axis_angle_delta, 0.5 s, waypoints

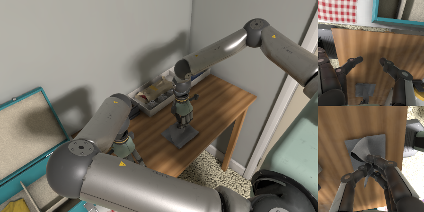R 548 -109 82, -6 -1 -100, -99 8 6, 0, tips 0 -8 146, 23 -1 146, 0 9 149, -23 -1 146. L 560 218 120, 6 -1 -100, 100 1 6, 39, tips 0 30 145, 23 -102 130, 0 -27 146, -23 -103 129. Base. Camera 96 459 886, 53 -49 -69, -70 -71 -3

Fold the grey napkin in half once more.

right position: -0.3 -0.1 0.0; rotation: 0.56 0.82 0.15 0.4; gripper: 0.0; thumb: 0.0 0.7 -0.3; index: 0.0 0.0 0.0; middle: 0.0 -0.9 -0.3; ring: 0.0 0.0 0.0
left position: 0.0 0.0 0.0; gripper: 3.9; thumb: 0.0 0.0 0.0; index: 0.0 0.0 0.0; middle: 0.0 0.1 0.0; ring: 0.0 0.0 0.0
base: 0.0 0.0 0.0
